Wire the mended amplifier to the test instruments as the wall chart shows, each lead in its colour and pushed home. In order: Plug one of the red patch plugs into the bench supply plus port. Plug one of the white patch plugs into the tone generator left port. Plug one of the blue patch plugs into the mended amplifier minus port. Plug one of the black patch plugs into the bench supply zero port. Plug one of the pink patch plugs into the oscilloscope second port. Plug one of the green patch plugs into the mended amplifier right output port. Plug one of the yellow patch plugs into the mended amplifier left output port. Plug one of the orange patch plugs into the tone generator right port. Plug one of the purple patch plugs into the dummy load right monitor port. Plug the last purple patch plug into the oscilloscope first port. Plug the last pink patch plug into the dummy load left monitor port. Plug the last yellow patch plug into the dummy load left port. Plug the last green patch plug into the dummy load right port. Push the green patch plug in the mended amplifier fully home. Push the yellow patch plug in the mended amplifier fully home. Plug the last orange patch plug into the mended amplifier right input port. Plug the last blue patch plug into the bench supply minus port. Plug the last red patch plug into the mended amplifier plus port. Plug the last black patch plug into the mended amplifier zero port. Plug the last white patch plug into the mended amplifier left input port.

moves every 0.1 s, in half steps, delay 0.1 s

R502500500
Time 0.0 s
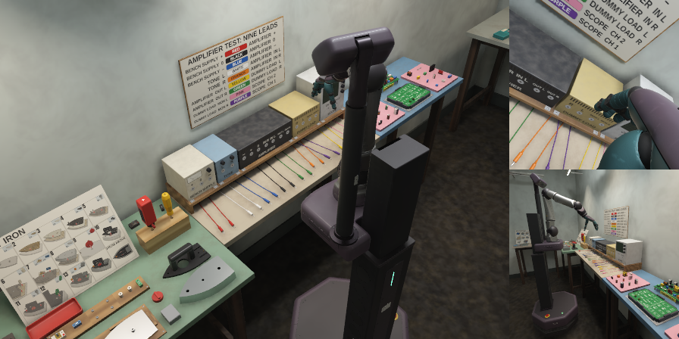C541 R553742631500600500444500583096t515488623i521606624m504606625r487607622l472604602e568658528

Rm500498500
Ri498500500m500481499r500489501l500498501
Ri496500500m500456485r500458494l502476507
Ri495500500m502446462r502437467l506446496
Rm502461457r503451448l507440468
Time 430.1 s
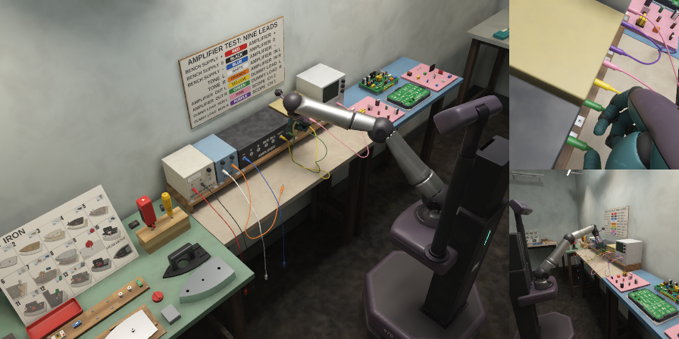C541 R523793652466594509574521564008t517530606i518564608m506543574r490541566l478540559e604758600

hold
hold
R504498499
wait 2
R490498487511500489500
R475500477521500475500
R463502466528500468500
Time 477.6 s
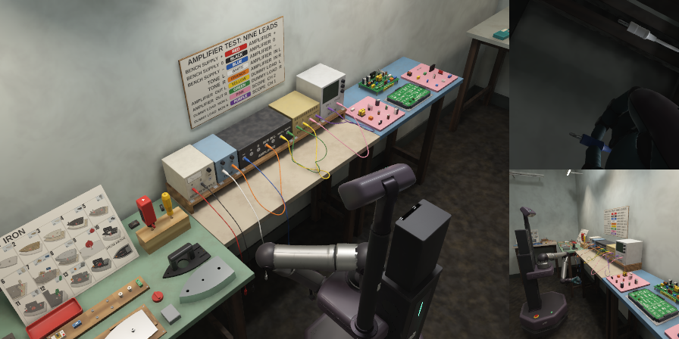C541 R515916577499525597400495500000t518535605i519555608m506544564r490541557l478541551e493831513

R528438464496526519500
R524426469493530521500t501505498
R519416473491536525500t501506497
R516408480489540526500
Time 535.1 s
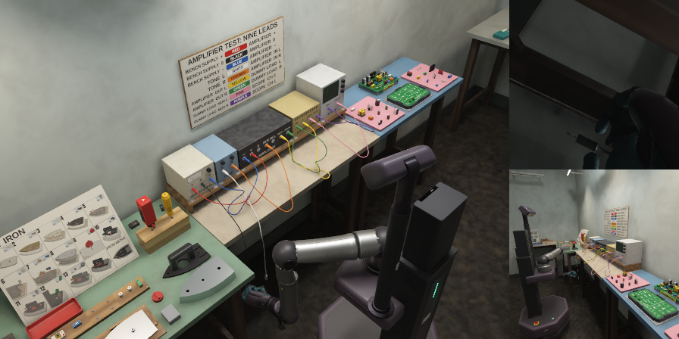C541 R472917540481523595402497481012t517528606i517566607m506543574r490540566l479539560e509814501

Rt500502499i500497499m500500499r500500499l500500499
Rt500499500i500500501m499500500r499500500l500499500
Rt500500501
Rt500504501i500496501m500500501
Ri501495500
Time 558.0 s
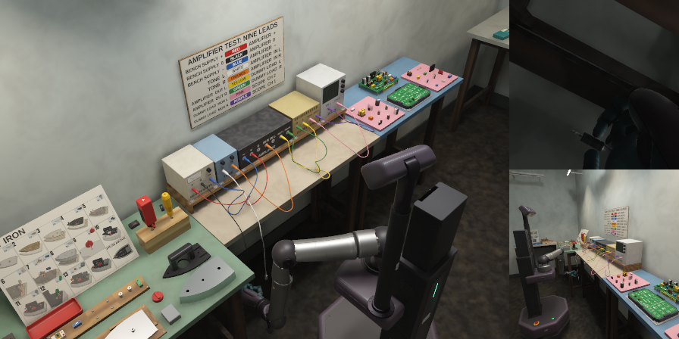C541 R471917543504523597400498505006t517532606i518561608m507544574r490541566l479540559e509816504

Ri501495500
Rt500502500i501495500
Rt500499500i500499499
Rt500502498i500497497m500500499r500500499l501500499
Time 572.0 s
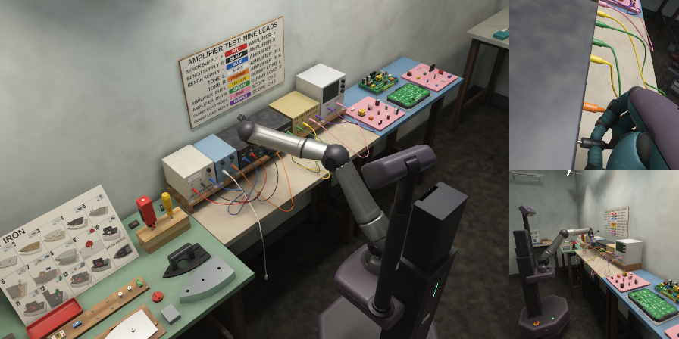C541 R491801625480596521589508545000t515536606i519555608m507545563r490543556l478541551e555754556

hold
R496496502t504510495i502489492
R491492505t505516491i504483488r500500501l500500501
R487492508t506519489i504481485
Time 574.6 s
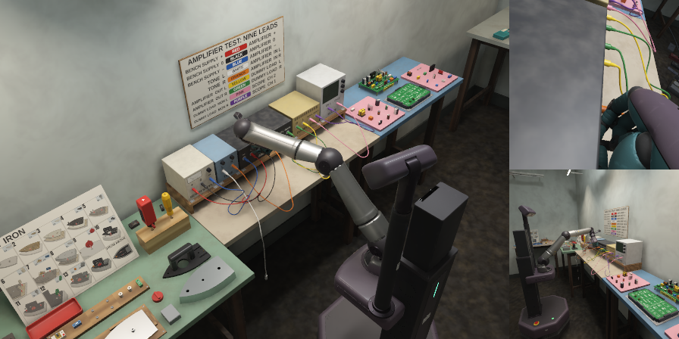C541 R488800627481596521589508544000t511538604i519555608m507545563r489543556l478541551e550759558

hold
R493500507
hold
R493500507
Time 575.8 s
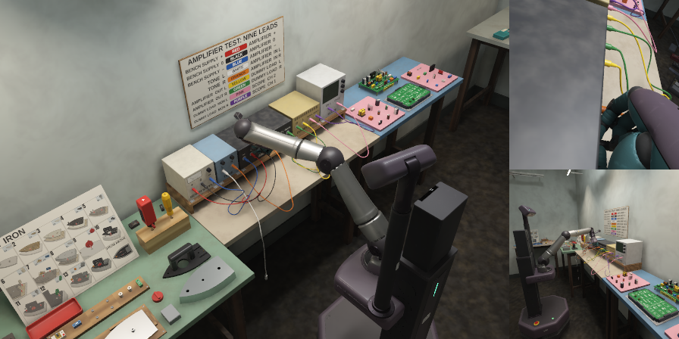C541 R488801627480596521589508545000t512538604i519555608m507545563r489543556l478541551e551758558

Rt499497500i499503500
Rt500495500i500504499
Rt504492501i499507499m500499505r500500502l501499504
Rt506491502m500499506r501498506l500499503
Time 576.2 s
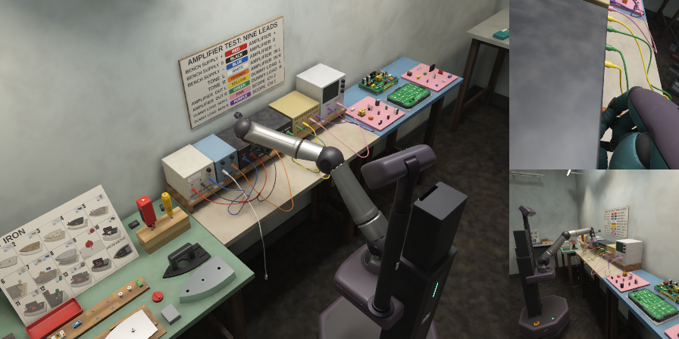C541 R488800628480596521589508545001t510536604i518558608m507545563r489543556l478541551e551758558

Rt507491503m499500506r500499505l501498505
R500504498t507492503m499500506r500500502l500499503
R507498491t507493503r500498503l500500503
R512490484500498500500m500499503r500498504l500501503
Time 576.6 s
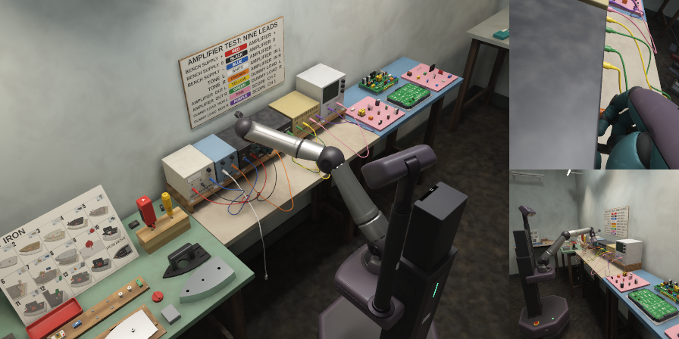C541 R488800628480596521589509545008t516530605i518563607m506544571r490542562l478539556e551758558

R519482477497494504500t505494502i500502501m500500502l501500502
R525474475493490509500i500500501
R529472472488484514500t500501500i500499500r500501501l501499501
R529472472484478518500t497505499
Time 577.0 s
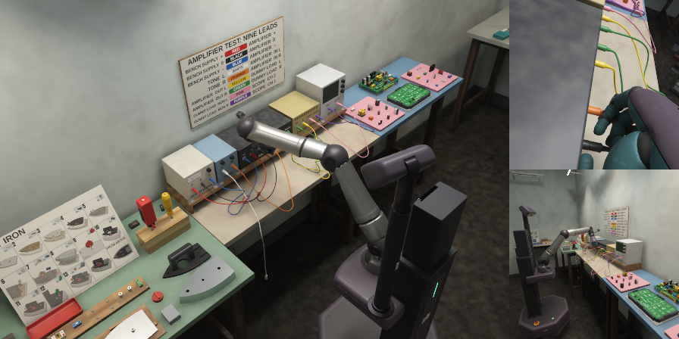C541 R490798625478596519587511547015t522524608i518565608m506544574r490540565l478540559e556754556

R529474472479474521500t496506499
R531474472477472523500
R531474472473474526500
R532472470471476526500
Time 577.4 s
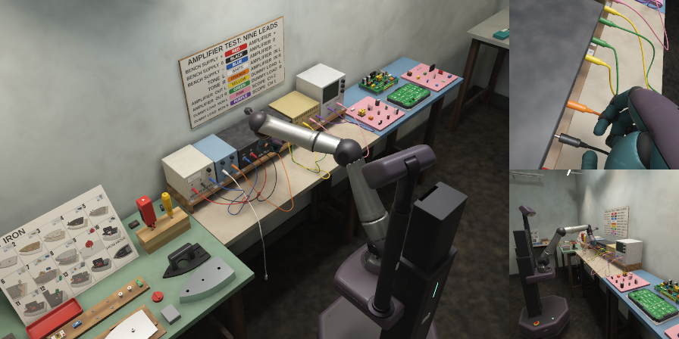C541 R494794620466594506579525556009t518530607i518564608m506544574r490540566l479539559e567747554

R532470468467482526500
R532470466465486525500
R525476475474492519500
hold
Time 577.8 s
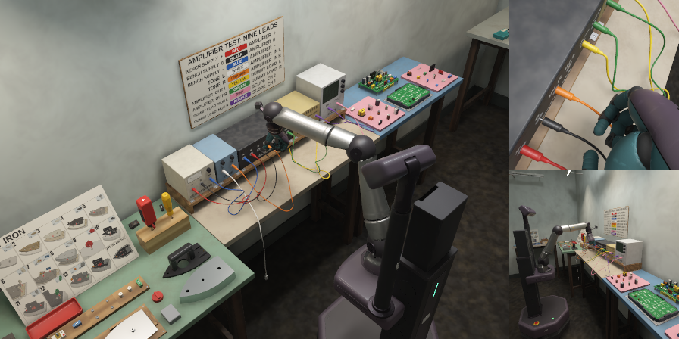C541 R498790615454588487568544558008t518530607i518564608m506544574r490540566l479539559e577743553

R507494493493498505500
hold
hold
hold
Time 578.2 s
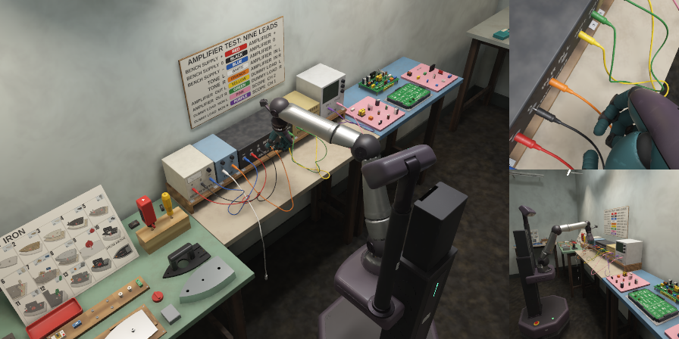C541 R500788613450584480565552556008t518530607i518564608m506544574r490540566l479539559e580742553

R493502509513500490500
R482508520526502483500
R473514528537504475500
R470516532543504472500
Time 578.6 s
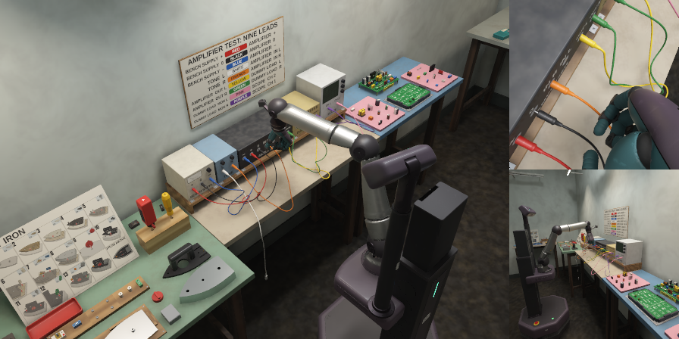C541 R499788614453587484566547558008t518530607i518564608m506544574r490540566l479539559e578742553

R470516532543504472500e444520503
R472516530539504473500e446522505
R475520527533504478500
R479524523526502483500
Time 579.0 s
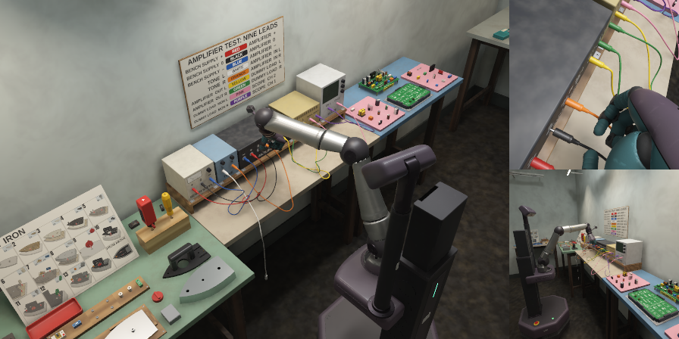C541 R494791620467594505573523565008t518530607i518564608m506544574r490540566l479539559e569745553

R484528518517502490500
R488530514
R491532511
R493532509502500500500
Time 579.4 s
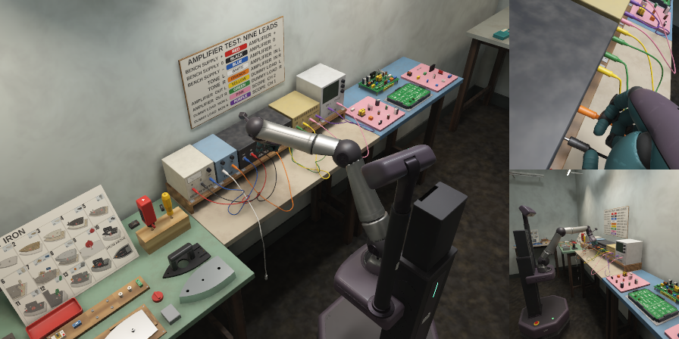C541 R491796624474595516575509566008t518530607i518564608m506544574r490540566l479539559e563748554

R497524506
hold
hold
Rt500500499
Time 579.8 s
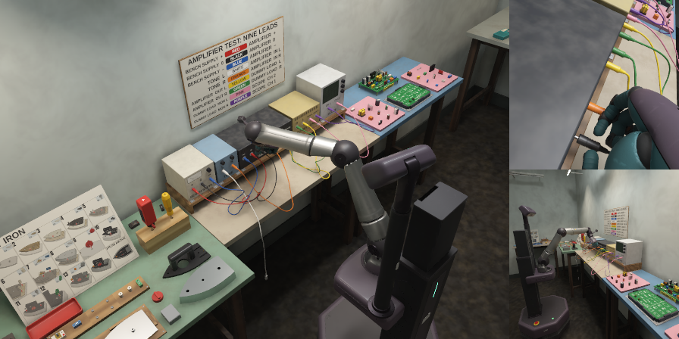C541 R490800625474595517575509566008t518530607i518563608m506544574r490540566l479539559e563749554

Rt500502499i501495500
Rt500503500
Rt500504500i501495500
Rt500504500i500495500
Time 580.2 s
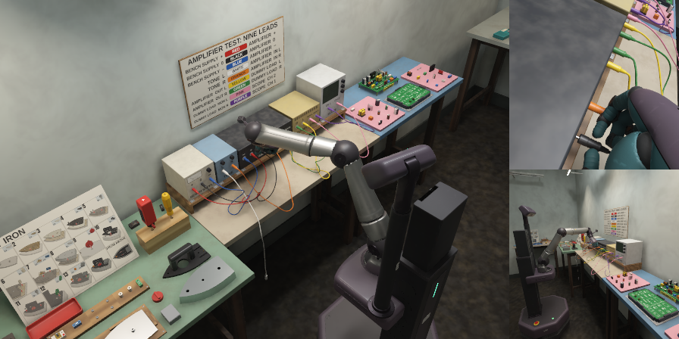C541 R490800625474595517575509566004t518532606i519559608m506544574r490540566l479539559e563749555

Ri500495500
Rt500498500i499500500
Rt500500499i500498498m500500499r500500499
Rt501503498i501496497m500500497r500500497l500500498
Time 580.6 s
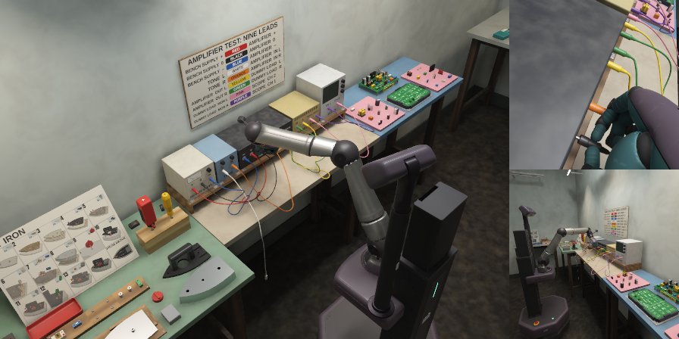C541 R490800625474595516575509566001t518534607i518556608m506544574r490540566l479539559e563749555

Rt500505497i501495497l501500497
Rm500500497r500500497
R502498500t500506498i501494498m500500497r500500497l501501497
Rm500500497r500500497
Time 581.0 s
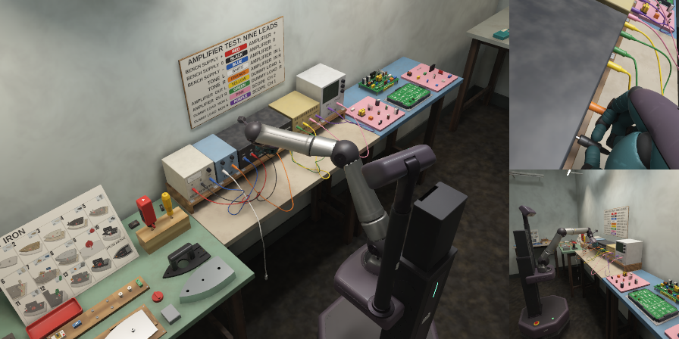C541 R490800625474595516575509566000t518534606i519555607m506544571r490540563l479539557e563749555

Rm500500497r500500497l500500498
Rt500506497i501494497m500500497r500501497l500500498
hold
Rt501508496i502492495m500500497r500501498l500501498
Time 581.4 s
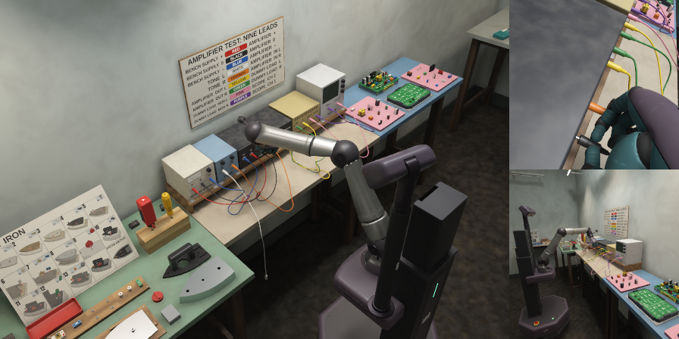C541 R490800625474595516575509566000t518535606i519555608m506544567r490540559l479540554e563749555

R500498500t502515492i503486491m500501498r500501499l500501499
R498496502m500501498r500501499l500501499
R495496505t502516490i503484489r500501499l500501499
R491496507t502518489i503483488m500500499
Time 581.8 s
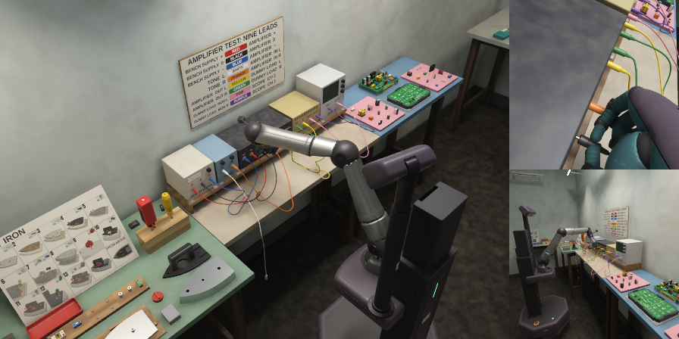C541 R490800625474595516575509566000t518535606i519555608m506545564r490542557l478541552e563749555

R487498510t503520487i505481486r499501499
R485498512t503520488i504481486
R487496512
R489496511
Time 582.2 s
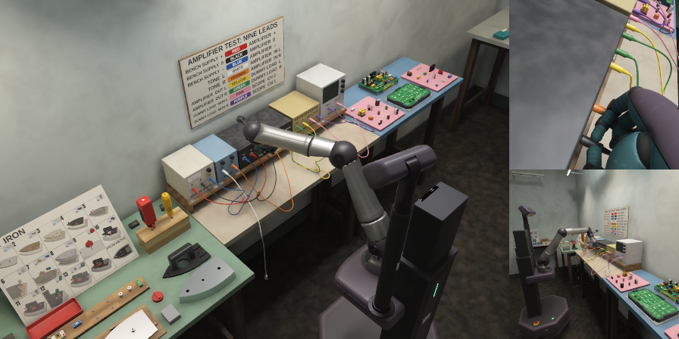C541 R489800626475595516575509565000t515536606i519555608m506545563r490543556l478542551e561750556

R489496509
R487498506
R488498504
hold
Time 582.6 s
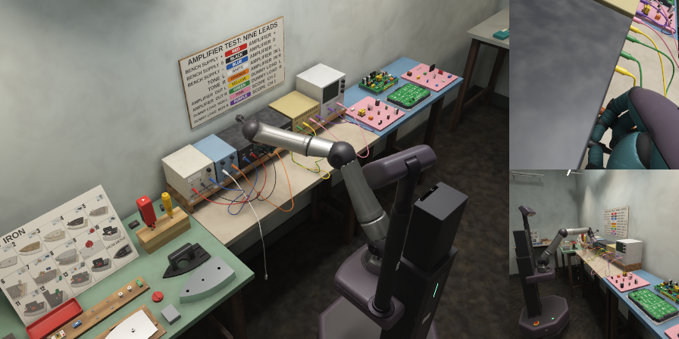C541 R488800627475595516575509565000t515537606i519555609m506545563r490543556l478542551e560751556

R491500505
R493500507
hold
hold
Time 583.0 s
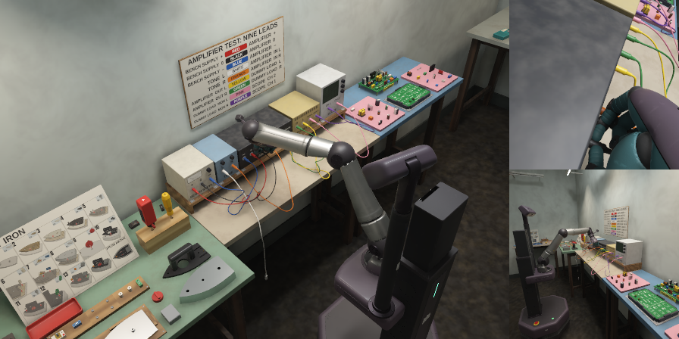C541 R488800627475595517575509565000t514537606i519555609m506545563r490543556l478542551e559751556

hold
R495498505
R493496505
R491496505
R487496506
hold
R487498506
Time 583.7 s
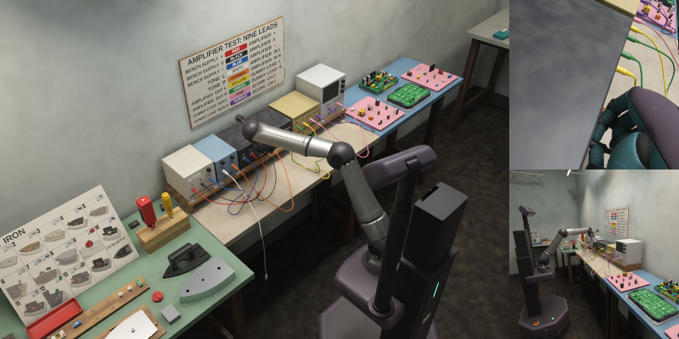C541 R488800627475595517575509565000t514537606i519556609m506545563r490543556l478542551e559752556

R491498505
R493498507
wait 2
R499498504
R502498502
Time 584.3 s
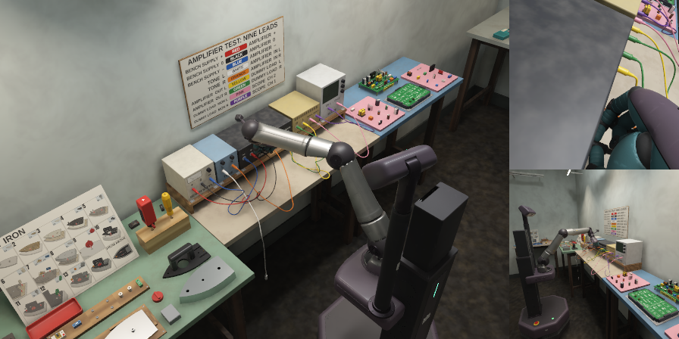C541 R488800627475595516575509565000t514537606i519555609m506545563r490543556l478542551e559752557

hold
R502498502t504514491i503485489
Rt502505498i501494497
Rt500499500i500501500
Rt500497500i500503500
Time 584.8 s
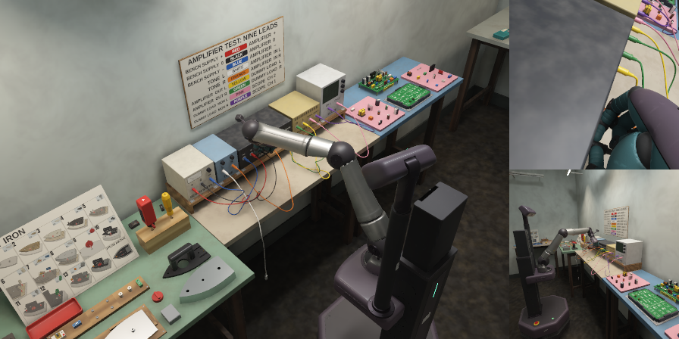C541 R488800627474595517575509565000t514536606i519555609m506545563r490543556l478542551e560751556

Rt500495501i499506500
Rt502492501i499509499m500499505r500499502l500499501
Rt503493502i499506499m500498507r500498507l501498505
Rt503495501i499505500m500499507l500499504
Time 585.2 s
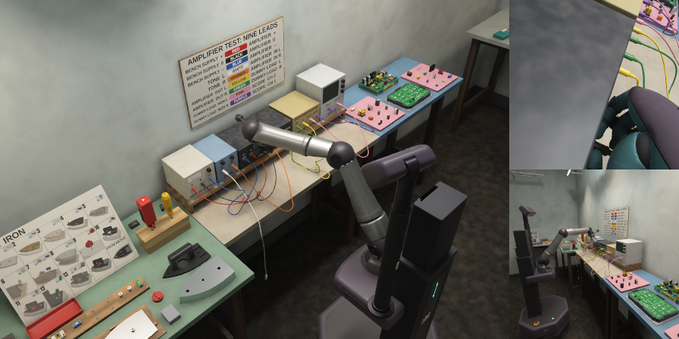C541 R488800628474595517575509566007t515530606i518561607m506544566r490542558l478541552e560751556

R504500498t503497500m500500506r500500503l500499502
R513492490i499503501r500500502l500500502
R520482481498500502500r500500502
R529474474493500507500t500502500
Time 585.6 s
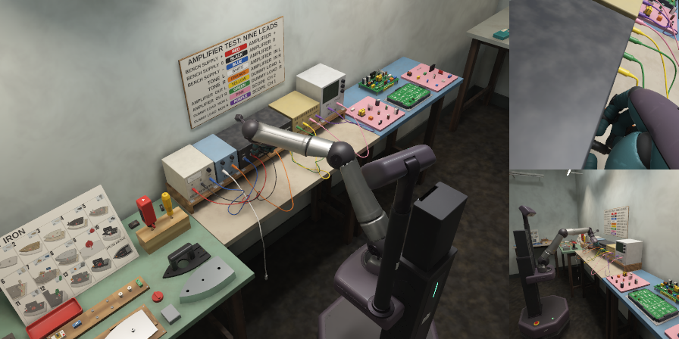C541 R488800627475595516575509566012t518526607i518563607m506543573r490541563l478540556e560751556

R530468470485500512500t499504500m500500501r500500502l501500502
R534466467478500517500i500499500
R536466465471498522500i500498500
R538468465465496525500l500500501e561478500
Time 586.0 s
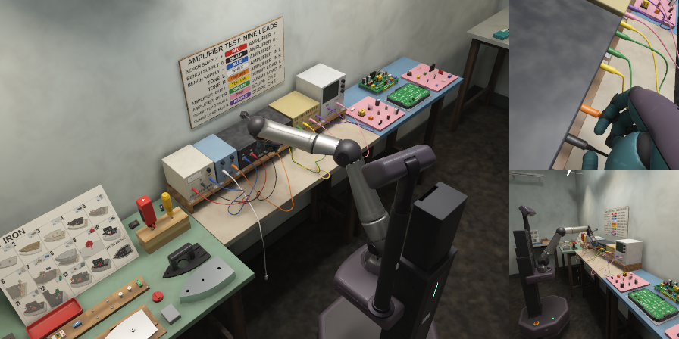C541 R493795622468594509574518565009t518530607i517565608m506543574r490541566l479540559e568746553

R538466463461496527500e563482504
R538466463459494527500
R538468463461494525500
R529476472470494518500
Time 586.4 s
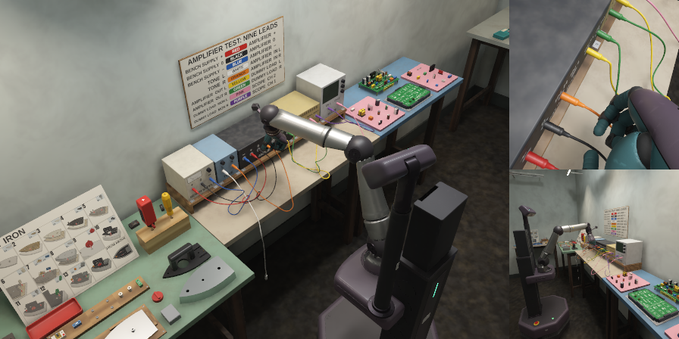C541 R498790616455589490568541560008t517530607i518564608m506543574r490541566l478540559e578743553

R516484484
hold
hold
hold
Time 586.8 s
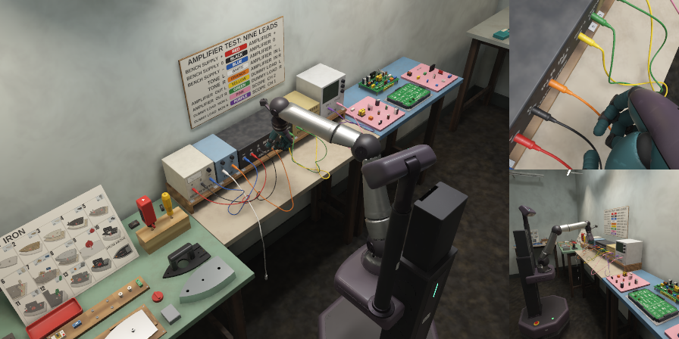C541 R500787613451585480565551557008t517530607i518564608m506543574r490541566l478540559e580742553

hold
R522504467501488490500t499493501i499506500
R540510434501476480500
R556514406502468471500t500495499
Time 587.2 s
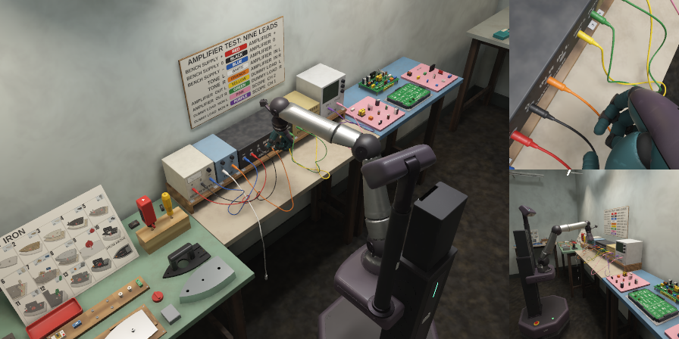C541 R501788611453586478564550558013t517527607i517567608m506543574r490541566l478540559e580742553

R563516395504464467500i500502499
R565518393504462465500t500500499
R565518393504460465500
R563518395501460464500
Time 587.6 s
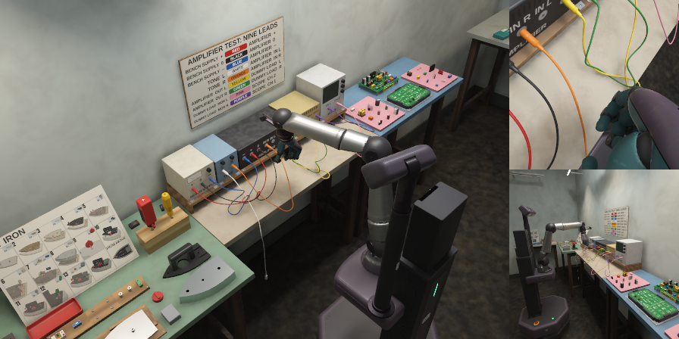C541 R511791595473592473559538571018t517524606i517570607m506543574r490541566l478540559e586736541

R559522397501460464500
R550528407503462463500
R542538418505462463500
R529548432509464464500
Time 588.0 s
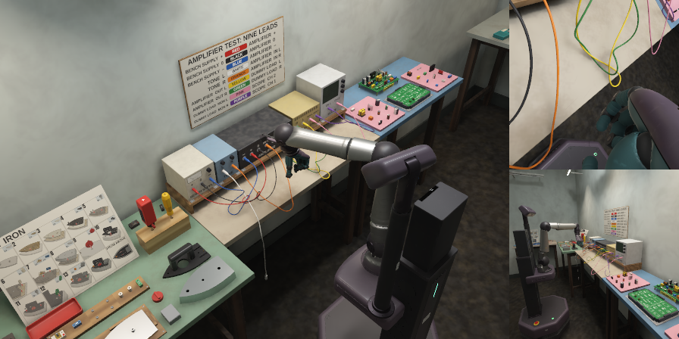C541 R521795579497596472549526583017t517524606i517570607m506543574r490541566l478540559e590733529

R519558445511464464500
R510564456513464464500e488504516
R507568463513464464500
R504570465513466464500
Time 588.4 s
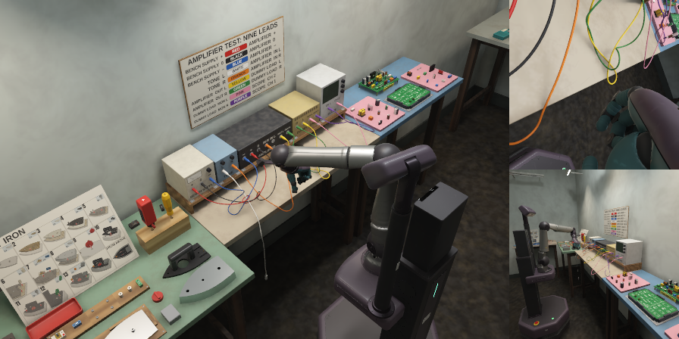C541 R525804571521596479535512593018t517524606i517570607m506543574r490541566l478540559e590732527

R504572465513466464500
R503572463515464464500
R503574463515464464500
R503574463515464464500
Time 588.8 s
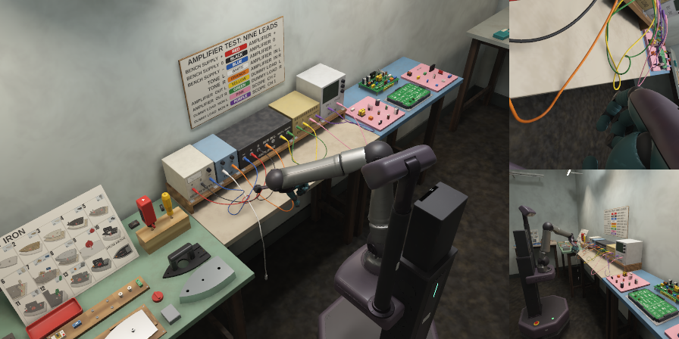C541 R526815566543590493518499598018t517524606i517570607m506543574r490541566l478540559e585734532

R504574465513466464500
R506574465513466464500
R504576465514464466500e419536543
R502580466516464466500
